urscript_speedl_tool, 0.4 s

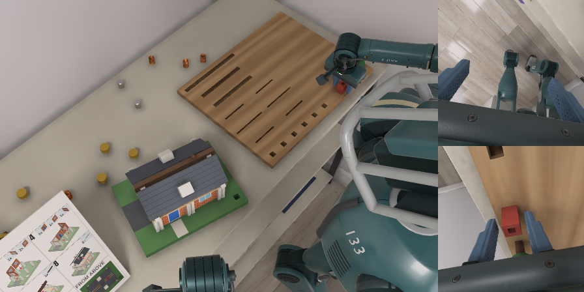R 377 1068 898, 18 96 19, -73 0 69, 38. L -20 853 188, 0 100 0, 18 0 98, 110. Base. Camera 1114, 0 84 54, 100 0 0

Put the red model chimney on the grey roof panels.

speedl(in_tool([0.002, -0.001, 0.009, 0.00, 0.00, 0.00]), a=5) # right
rq_move(167) # right
speedl(in_tool([0.000, 0.000, 0.000, 0.00, 0.00, 0.00]), a=5) # left
rq_move(0) # left
set_base([0.000, 0.000, 0.000])
